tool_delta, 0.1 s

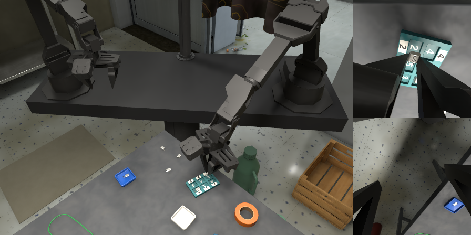R -264 495 688, -1 100 -1, 100 1 -4, 66. L 63 648 458, -21 97 -12, 49 0 -87, 10. Camera 684, -3 68 73, 100 5 0

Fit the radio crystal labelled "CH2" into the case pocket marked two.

R500500500500500500500 L502500505500500500498
